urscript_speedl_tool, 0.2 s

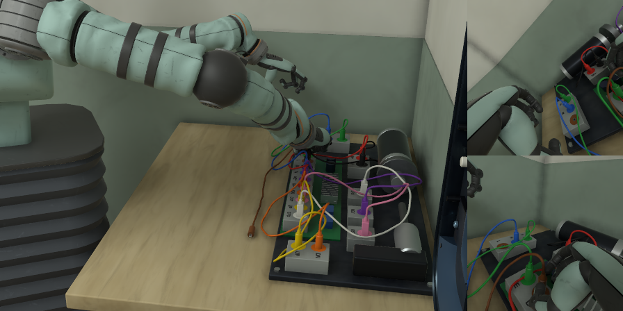R 173 582 1356, -14 78 60, 96 -5 29, 8, tips 14 25 91, 15 55 91, 5 36 63. L 131 501 1499, 19 98 -1, -98 19 -10, 29, tips 13 -11 91, 13 -68 91, 5 -36 62. Base. Camera 1484, 0 40 92, 100 -1 0

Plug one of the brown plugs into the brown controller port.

speedl(in_tool([0.005, -0.004, -0.013, 0.08, -0.64, 0.02]), a=5) # right
rq_move(231) # right
set_thumb([0.000, 0.000, 0.000]) # right
set_index([0.000, 0.000, 0.000]) # right
set_middle([0.000, 0.000, 0.000]) # right
speedl(in_tool([0.000, 0.000, 0.000, 0.00, 0.00, 0.00]), a=5) # left
rq_move(163) # left
set_thumb([0.000, 0.000, 0.000]) # left
set_index([0.000, 0.000, 0.000]) # left
set_middle([0.000, 0.000, 0.000]) # left
set_base([0.000, 0.000, 0.00])
